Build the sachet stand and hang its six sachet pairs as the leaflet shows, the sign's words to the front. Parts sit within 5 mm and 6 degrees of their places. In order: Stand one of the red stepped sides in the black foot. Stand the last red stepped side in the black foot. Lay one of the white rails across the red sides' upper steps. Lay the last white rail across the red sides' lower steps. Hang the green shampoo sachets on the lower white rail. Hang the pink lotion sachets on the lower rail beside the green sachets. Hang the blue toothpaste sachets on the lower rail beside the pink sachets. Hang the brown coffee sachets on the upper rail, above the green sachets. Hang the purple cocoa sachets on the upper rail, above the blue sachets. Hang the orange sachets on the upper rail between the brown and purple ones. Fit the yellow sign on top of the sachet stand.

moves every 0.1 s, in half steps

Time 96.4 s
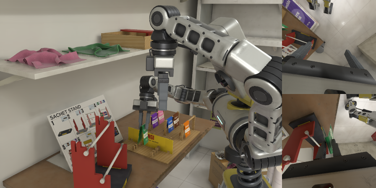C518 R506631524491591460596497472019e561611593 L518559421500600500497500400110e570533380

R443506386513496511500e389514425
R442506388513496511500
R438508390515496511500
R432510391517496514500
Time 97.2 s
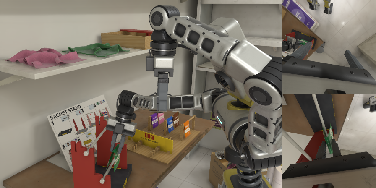C518 R479635482478596481596518479019e524608551 L518559420500600500497500400110e570533380

R466516473508500505500
R485510491
hold
hold
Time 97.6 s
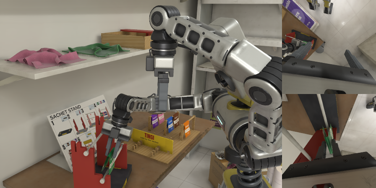C518 R475637478476596484596521480019e523607546 L518559421500600500497500400110e570533380

hold
hold
R500504502496498500500
R500510502
R496532502498500502500
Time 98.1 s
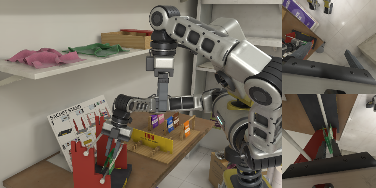C518 R475638478476595482596520480019e523609547 L518559421500600500497500400110e570533380

R490552501498500502500
R486564503
R486566503
R488562503
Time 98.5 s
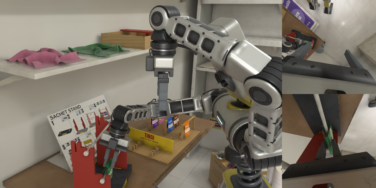C518 R472651479475595481596521480019e525615547 L518559421500600500497500400110e570533380

R490552503
R494530501
hold
hold
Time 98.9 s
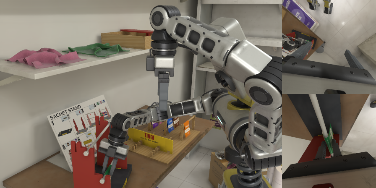C518 R471658479475595481596521480021e526618547 L518559421500600500497500400110e570533380

R498502500
R498500500500500500517
hold
R500500500
